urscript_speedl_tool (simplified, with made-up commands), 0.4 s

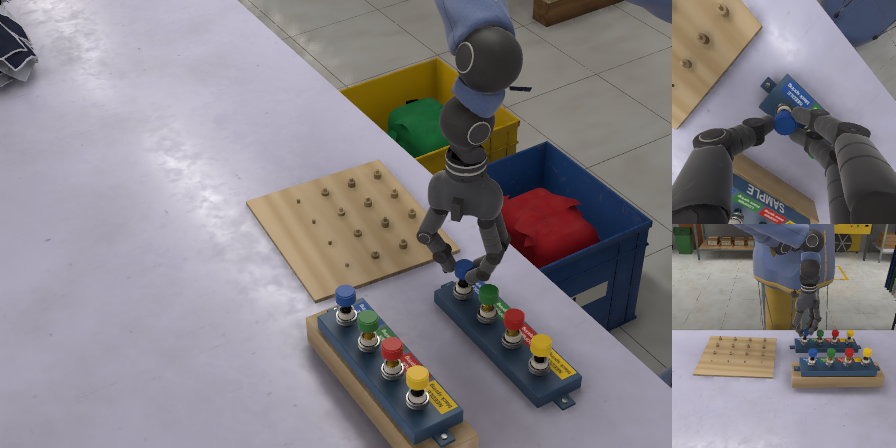R 147 1130 1309, 1 100 0, 93 -1 -37, 19, tips 0 -23 176, 15 19 177, -15 18 178. Base. Camera 2124, -3 62 78, 100 4 0

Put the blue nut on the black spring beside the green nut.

speedl(in_tool([0.003, -0.002, 0.001, 0.01, 0.00, 1.79]), a=5)
rq_move(248)
set_thumb([0.000, 0.000, 0.000])
set_index([0.000, 0.000, 0.000])
set_middle([0.000, 0.000, 0.000])
set_base([0.000, 0.000, 0.000])
